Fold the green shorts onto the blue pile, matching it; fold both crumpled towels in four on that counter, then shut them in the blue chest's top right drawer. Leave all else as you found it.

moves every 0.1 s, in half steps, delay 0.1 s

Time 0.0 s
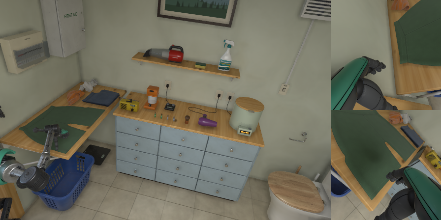C532 R352759535500600500489500599096t515488623i521606624m504606625r487607622l472604602e371723429 L244740557500600500511500401096t515512623i521394624m504394625r487393622l472396602e167712509

hold
R501488514502500502500
R503470538506498501500
R506460554510496500500
R507458558511496502500
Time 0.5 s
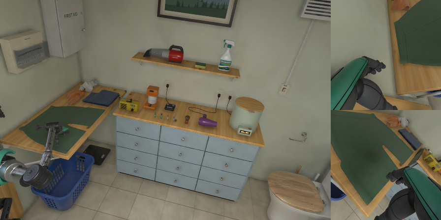C532 R352753542500600504488496599096t515488623i521606624m504606625r487607622l472604602e374723435 L244740557500600500511500401096t515512623i521394624m504394625r487393622l472396602e167712509

R505456558511496502500
R505456556511498502500 L500498498
R505458556511498502500
R505458556513496501500
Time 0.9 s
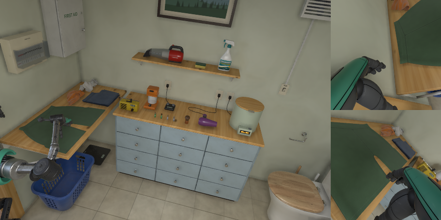C532 R354743557498599512485488598096t515488623i521606624m504606625r487607622l472604602e379724448 L244740557500600500511500401096t515512623i521394624m504394625r487393622l472396602e167712509

R507456558513496501500
R507456558511496502500
R505458556511498502500
R503456557513498501500
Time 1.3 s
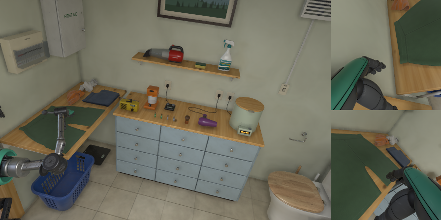C532 R355735568496598519483481597096t515488623i521606624m504606625r487607622l472604602e382729463 L244740557500600500511500401096t515512623i521394624m504394625r487393622l472396602e167712509

R504460552511496502500
R509466547509498502500e486602628
R510472545509500502500e474572609
R503462549510498500500e468532592
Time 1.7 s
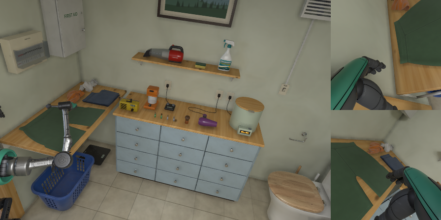C532 R357727579494596526482473595096t515488623i521606624m504606625r487607622l472604602e379747487 L244740557500600500511500401096t515512623i521394624m504394625r487393622l472396602e167712509

R501460551510496498500e466508577
R499470533
R498488511
R500498500502500500500
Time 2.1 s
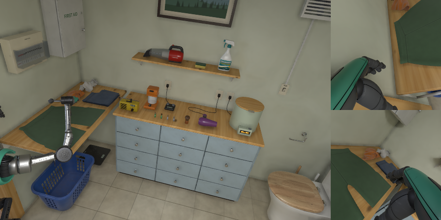C532 R356721587494595530480470593096t515488623i521606624m504606625r487607622l472604602e374748498 L244740557500600500511500401096t515512623i521394624m504394625r487393622l472396602e167712509

hold
R501500496
R505512476492500502500
R512526454482500502500
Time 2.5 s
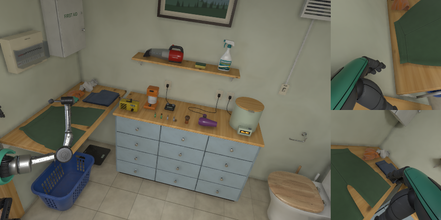C532 R357723585493596528480471594096t515488623i521606624m504606625r487607622l472604602e375748496 L244740557500600500511500401096t515512623i521394624m504394625r487393622l472396602e167712509

R517534441478500503500
R519536438478502503500
R517536439476500503500
R515536439476500503500e523430394
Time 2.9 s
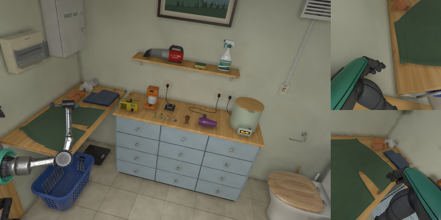C532 R361731571491599512481487597096t515488623i521606624m504606625r487607622l472604602e380744483 L244740557500600500511500401096t515512623i521394624m504394625r487393622l472396602e167712509

R515536439478500503500e514408380
R516534437478500503500e499428408
R519534438479502505500e495458433
R519538440477502505500e494474448
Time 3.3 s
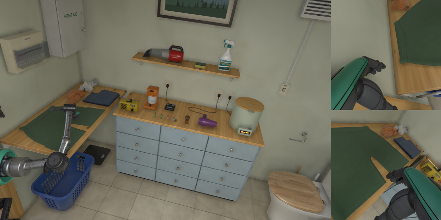C532 R364739557489599495482503598096t515488623i521606624m504606625r487607622l472604602e381729462 L244740556500600500511500401096t515512623i521394624m504394625r487393622l472396602e167712509

R519538440477500505500e492478455
R517538441476500503500
R517536441478500503500
R517536441478500503500
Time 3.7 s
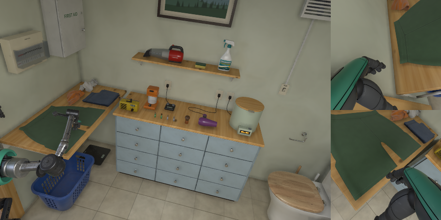C532 R368748542486596476482521596096t515488623i521606624m504606625r487607622l472604602e379725452 L244740557500600500511500401096t515512623i521394624m504394625r487393622l472396602e167712509

R517538439476500503500
R517538441476500503500
R517538441478500503500
R516536443478500503500
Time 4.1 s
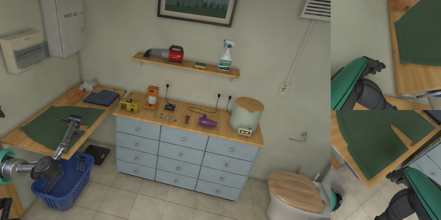C532 R372756529483591462481535592096t515488623i521606624m504606625r487607622l472604602e377723445 L244740557500600500511500401096t515512623i521394624m504394625r487393622l472396602e167712509

R510522463486500501500
R503508487
hold
hold
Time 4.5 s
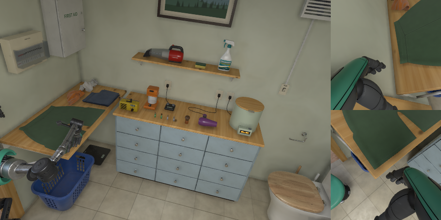C532 R373759524483588457481540590096t515488623i521606624m504606625r487607622l472604602e376722443 L244740557500600500511500401096t515512623i521394624m504394625r487393622l472396602e167712509

hold
B499497500
B498492500
B496486500
B495479500
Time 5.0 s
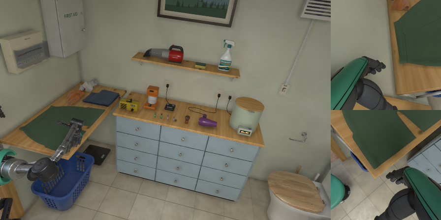C532 R376759524483588457481540590096t515488623i521606624m504606625r487607622l472604602e380722442 L247740556501600500511500401096t515512623i521394624m504394625r487393622l472396602e170712508

B494473501
B492469501
B490464501
B490459501
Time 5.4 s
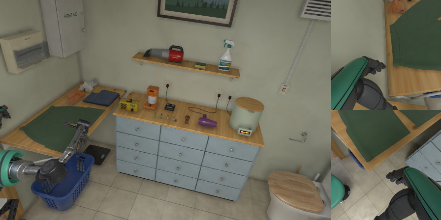C532 R390759522483588456481540589096t515488623i521606624m504606625r487607622l472604602e394722440 L260740554500600500512500401096t515512623i521394624m504394625r487393622l472396602e184712506

B489456501
B488453500
B487451501
B487449501
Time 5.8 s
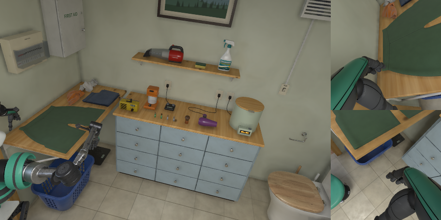C532 R408759520483588456481540589096t515488623i521606624m504606625r487607622l472604602e414722438 L279740552500600500512500401096t515512623i521394624m504394625r487393622l472396602e204712503

B487449501
B487449501
B487451501
B488452501
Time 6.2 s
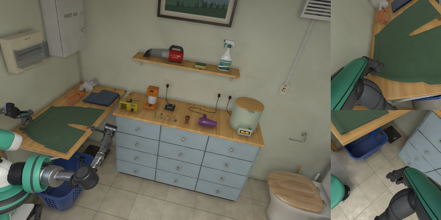C532 R433759517483588456480540589096t515488623i521606624m504606625r487607622l472604602e437722435 L304740548500600500512500401096t515512623i521394624m504394625r487393622l472396602e227712499

B489455501
B490458501
B490463500
B491467500
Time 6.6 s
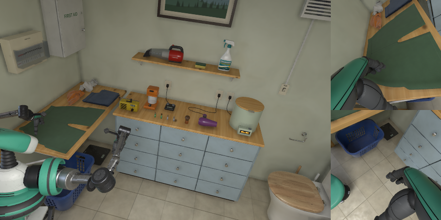C532 R450759515483588456480540589096t515488623i521606624m504606625r487607622l472604602e456722432 L321740546500600500512500401096t515512623i521394624m504394625r487393622l472396602e246712497

B493472500
B495478501
B496485501
B497490500
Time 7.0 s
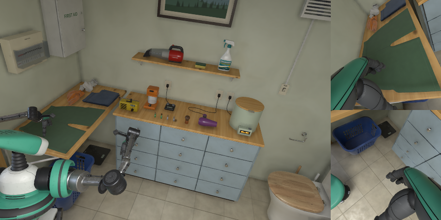C532 R461759513483588456480540589096t515488623i521606624m504606625r487607622l472604602e466722431 L332740544500600500513500401096t515512623i521394624m504394625r487393622l472396602e256712495

R496496499
hold
hold
hold
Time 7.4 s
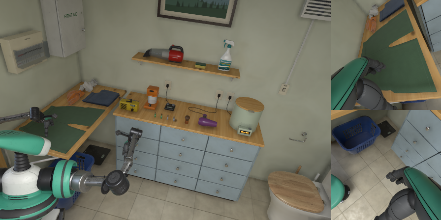C532 R463759513483588456480540589096t515488623i521606624m504606625r487607622l472604602e467722431 L333740544500600500512500401096t515512623i521394624m504394625r487393622l472396602e257712495

hold
L497500503m500501500r500501500
Rt500503501i500499500m500499500r500498500l500499501 L473510518500502500500t500497501i500501500r500502500l500501501
Rt500510503i500495502m500497501r500496500l500497502 L448520534500506500500t500490503i500505502m500503501r500504500l500503502
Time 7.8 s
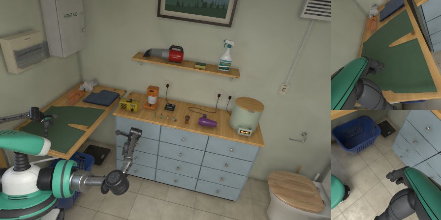C532 R463759513483588456480540589096t515488623i521605624m504606625r488606622l472604602e467722431 L331741545500600500512500401096t515512623i521395624m504394625r488394622l472396602e255713494

Rt500503501i500497501m500496500 L436524543500506500500t500497501i500503501m500504500
Rt500509502i500491502m500496500r500496500l500497502 L436524543500506500500t500491502i500509502m500504500r500504500l500503502
Rt500499499i500498500m500500499r500498500l500499500 L438524543500506500500t500501499i500502500m500500499r500502500l500501500
Rt500501500i500497500m500496500r500496500l500497501 L438524543502506500500t500499500i500503500m500504500r500504500l500503501
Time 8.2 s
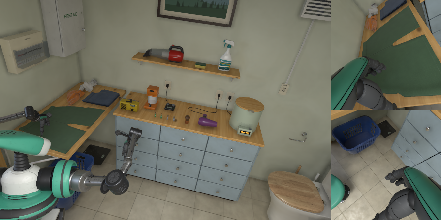C532 R463759513483588456480540589088t515496625i521598626m504602625r488601622l472601604e467722431 L319745554500600499507499400088t515503625i521402626m504398625r488399622l472399604e246720491

Rt500505501i500499500m500497500l500498501 L438524543502506500500t500496501i500501500m500503500l500502501e466522479
Rt500500499i500500499m500498500r500498500l500497502 L438524543500506500500t500500499i500500499m500502500r500502500l500503502
Rt500501500i500499500r500497500 L438522543500506500500t500500499i500499500r500503500
Rt500506501i500497501m500497500r500495500l500497502 L438524543502506500500t500493501i500504501m500503500r500505500l500504502
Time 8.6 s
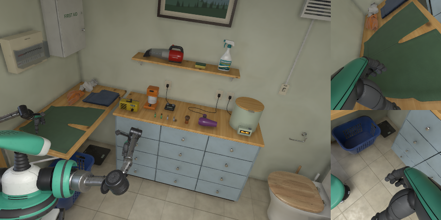C532 R463759513483588456480540589085t515498625i521597626m504600625r488598622l472598606e467722431 L305751563500600499503499400086t515502625i521403626m504401625r488402622l472402606e240726488

Rt500500499i500498500m500498500r500498500l500499500 L438524543502506500500t499500500i500502500m500502500r500502500l500501500
Rt500501499i500498499m500495500r500496500l500497501 L438524543500506500500t500498499i500502499m500505500r500504500l500503501
Ri500499499m500495500 L438522543500506502500t500501499i500501499m500505500
Rt500503500i500496500m500495500r500495500l501496502 L438524543502504502500t500498499i500503500m500505500r500505500l500502501
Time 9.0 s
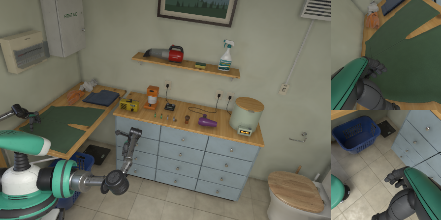C532 R463759513483588456480540589080t515500625i521594625m504596625r488593622l472595607e467722431 L292756573500600499498499400080t515500625i521405625m504405625r488407622l473408608e236731486

Rt500504500i500495500m500495500 L438524543502504500500t500496500i500505500m500505500e493512495
Rt500504500i500498500m500499500r500496500l500496501 L438524543500506500500t500496500i500505500m500505500r500504500l500501500e498508500
Rt500516500i500493500m500496500l500497501 L438522543500506500500t500495500i500504500m500505500
Rt500503500i500496500m500495500r500496500l500497501 L440522544502506500500t500494500m500501500r500504500l500503500
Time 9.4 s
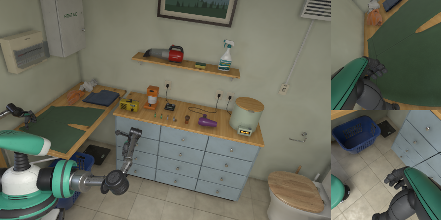C532 R463759513483588456480540589068t515507625i521589625m504591625r488588622l472589609e467722431 L276762583500600499493499400069t515495624i521411625m504412625r488412621l473411609e236733486

Rt500502500i500496500l500498500 L440524542502506500500t501482499i500509500m500504500
Rt500502500i500498500m500499500r500496500l500496500 L438524543502506500500t500497500i500504500m500505500r500504500l500503500
Rt501516499i500492500m500497500 L438524543502506502500t499500500i500500499m500501500
Rt500501500i500497500m500496500 L441522540500504502500i500501500m500502500
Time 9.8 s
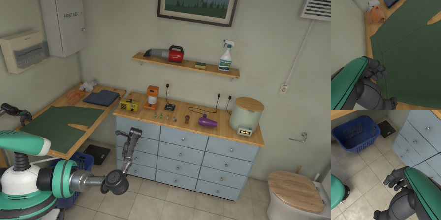C532 R463759513483588456480540589055t515515625i521583626m504586625r488584622l472585609e467722431 L262768593500600500488500401057t515487624i521416625m504416625r488416622l473415609e238737489

Rt500510499i500493500m500494500 L465514525500502500500t500501500
Rt499493500i500502500m500498500 Li500502500
L500498500
hold
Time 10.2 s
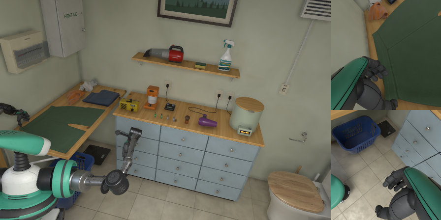C532 R463759513483588456480540589049t515517624i521580626m504582625r488583622l472585609e467722431 L258770596500600499487499401056t515488624i521418625m504417625r488417622l473415609e240738491

hold
R498502502
R493508506498500500500
R485518514494502501500e510516516
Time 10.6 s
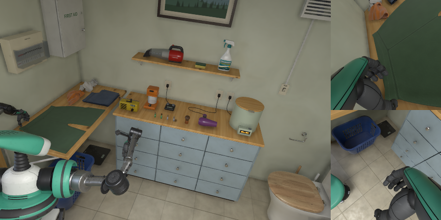C532 R462759513483588456480541589055t515512624i521582626m504582625r488583622l472585609e467722432 L258770596500600500487500401056t515488624i521418625m504417625r488417622l473415609e240738491

R476526522492504502500e516528527
R465532528492504502500e518536533
R455538535492502502500e517538545
R444540542490504500500e517544556
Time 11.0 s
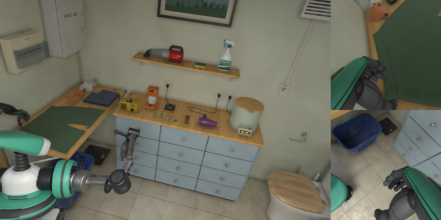C532 R455766519481585451482546587055t515512624i521582626m504582625r488583622l472585609e471729439 L258770596500600500487500401056t515488624i521418625m504417625r488417622l473415609e240738491

R433542548489504498500e515546566
R420540553491504496500e510542578
R408536554494504491500e504544587
R396530555497502488500
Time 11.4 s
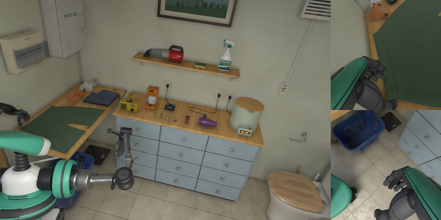C532 R440774529481582446485552584055t515512624i521582626m504582625r488583622l472585609e473739457 L258770596500600500487500401056t515488624i521418625m504417625r488417622l473415609e240738491

R385522555501504485500
R378516550505504485500
R373504546511504483500e464518605
R368496541517504484500e454504603
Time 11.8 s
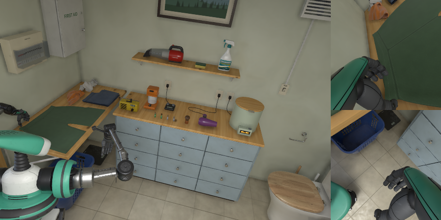C532 R415779540490584447493552585055t515512624i521582626m504582625r488583622l472585609e468746480 L258770596500600500487500401056t515488624i521418625m504417625r488417622l473415609e240738491

R366488533523506484500e448496596
R368486524526506486500e442494589
R372480515528504489500e435486583
R381476507529504491500e435482572
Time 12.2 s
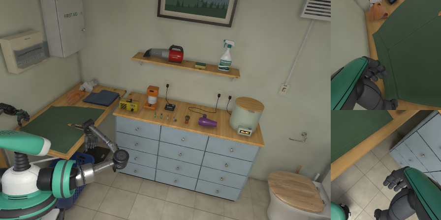C532 R383776548499594465502535594055t515512624i521582626m504582625r488583622l472585609e455744500 L258770596500600500487500401056t515488624i521418625m504417625r488417622l473415609e240738491

R389474499530504495500e432480563
R398474495530502497500e436478552
R411476490529502500500e441476540
R423480487525500502500e449476530
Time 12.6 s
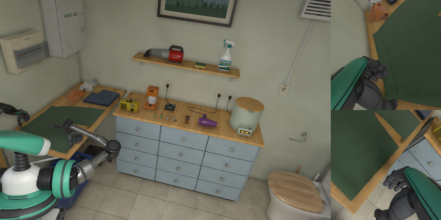C532 R363771548502599484505516599055t515512624i521582626m504582625r488583622l472585609e440739512 L258770596500600500487500401056t515488624i521418625m504417625r488417622l473415609e240738491

R438482488521500503500
R454486488515500503500
R469490491511500502500
R485494495
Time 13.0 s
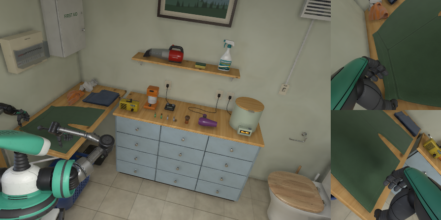C532 R350768546501600499505501600055t515512624i521582626m504582625r488583622l472585609e432736516 L258770596500600500487500401056t515488624i521418625m504417625r488417622l473415609e240737491

R496498499
hold
hold
R498522502500502502500i500499500m500499500r500499500l500499500 L491516506500502500500t500499500i500501500m500501500r500501500l500501500
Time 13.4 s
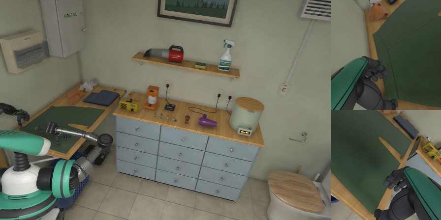C532 R349767546500600500505500600055t515512624i521582626m504582625r488583622l472585609e432736517 L258770596500600500487500401056t515488624i521418625m504417625r488417622l473415609e240737491

R495544505500506502500t500501500i500498500m500498500r500497500l500498500e498512502 L480534511500504500500t500497500i500502500r500503500l500502500
R495550505500508500500t501505500m500499500 L478540513t500490499i500506500m500503500
R495542505500508500500t500502500i500498500m500498500l500498500 L482536512500502500500t500499500i500501500m500501500l499502500
R497534503500506500500t500504500i500498500r500499500 L490528509502504500500t500495500i500503500m500503500r500501500
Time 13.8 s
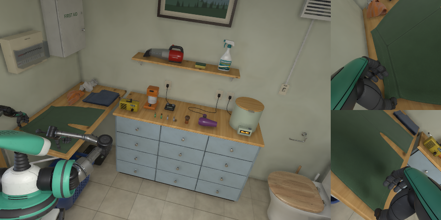C532 R348777547500600500510500599051t515515625i521580626m504581625r488581622l472583609e431739517 L254778599500600499485499401047t515482624i521422625m504419625r488419622l473417609e241741493

R498530500500506500500t500499500i500499500 L493526504t500504500i500499500m500501500l500501500
R500524500t500499500 L496520501
R500520500 L500518500t500503500e498500498
R500516500 L500516500
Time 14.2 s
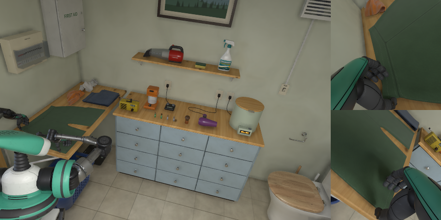C532 R348783548500600500513500599050t515514625i521579626m504579625r488580622l472582609e430742518 L253783599500600500483500401050t515485624i521421625m504420625r488420622l473418609e241743493

R500512500 L500512500
R500508500 L500510498
R500506500 L500506498
hold
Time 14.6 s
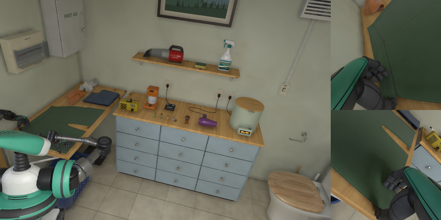C532 R347785548500600500513500599050t515514625i521579626m504579625r488580622l472582609e430743518 L253785599500600500483500401050t515485624i521421625m504420625r488420622l473418609e241743492

L500500500
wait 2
R500504498 L502504500
R500506498 L502506500
R500508500 L500508500
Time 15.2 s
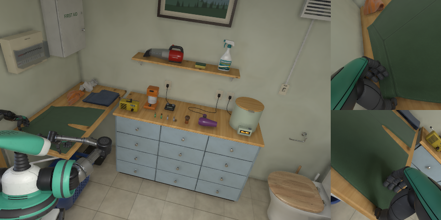C532 R347786548500600500513500599050t515514624i521579626m504580625r488580622l472582609e430744518 L253786599500600500483500401050t515485624i521421625m504420625r488420622l473418609e241744492

R500510500500500500500 L500510500
hold
hold
Rt500502500i500499500r500495500l500496500 Lt500497500i500501500r500505500l500504500
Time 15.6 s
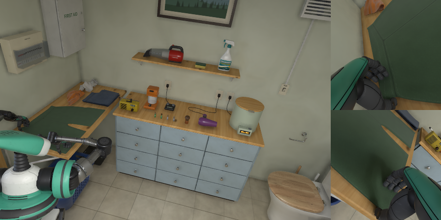C532 R347786548500600501513499599050t515514624i521579625m504579625r488580622l472582609e430744518 L253786599500600501484501401050t515485624i521421625m504420625r488420622l473418609e241744492

Rt501509499i500495500m500498500r500494500l500494500 L500506500t501487499i500506500m500503500r500506500l500506500
R500506500t500504500i500496500m500496501r500497500l500497500 Lt502475495i500513499m500506499
Rt501512498i500493499m500496500r500497500l500497500 Lt503466489i500520496m500511498r500504500l500504500
Rt501520496i500487498m500493499r500496500l500496500 L498506498t501477493i500516497m500510499r500505500l500505500
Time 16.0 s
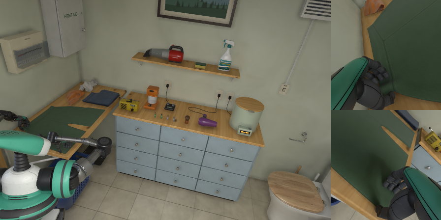C532 R348786548500600501513499599040t515521624i521576625m504577625r488575622l472577609e430744518 L253786600500600501483501401018t517462620i521431624m504427624r488426622l473424609e241744492

Rt501520495i500488498m500493499r500495500 Lt500495500i500508499r500507500l500507500
Rt501514496i500489498m500493499r500495500l500495500 Lt499506503i500501500r500505500l500504500
Rt500503500i500493499r500494500l500494500 Lt498513505i500497501m500499501r499500500l500499500
Rt499496502i500497500m500497500r500495500l500494500 L498504498t498519505i500492502m500496502r500495500l500495500
